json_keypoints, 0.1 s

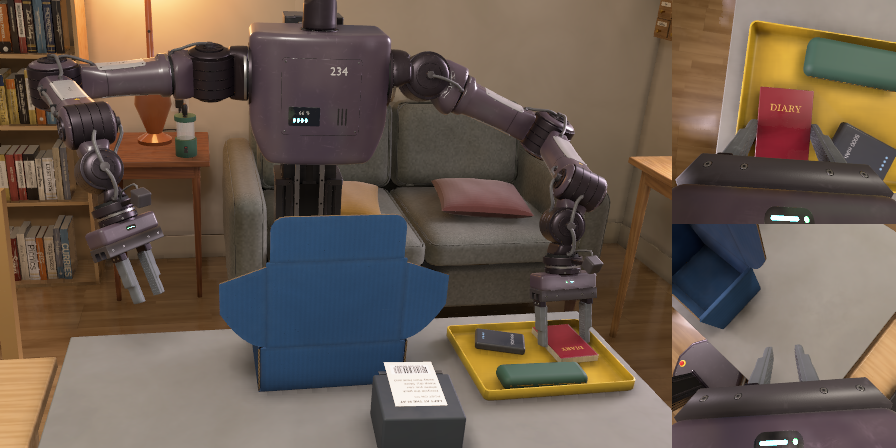R 520 -315 926, 31 35 -88, 75 -66 0, 30. L 496 427 803, 34 3 -94, 10 -99 0, 74. Base. Camera 1603 -160 1493, -92 13 -38, 12 99 4
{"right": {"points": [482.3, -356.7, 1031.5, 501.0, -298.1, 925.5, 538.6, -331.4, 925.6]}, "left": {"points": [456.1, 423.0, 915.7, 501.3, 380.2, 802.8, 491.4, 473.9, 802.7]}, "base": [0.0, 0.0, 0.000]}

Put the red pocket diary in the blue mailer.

{"right": {"points": [482.2, -356.8, 1031.4, 501.0, -298.2, 925.4, 538.6, -331.4, 925.5]}, "left": {"points": [456.0, 419.7, 948.7, 500.9, 381.9, 835.8, 492.1, 465.8, 835.8]}, "base": [0.2, 0.2, 0.000]}
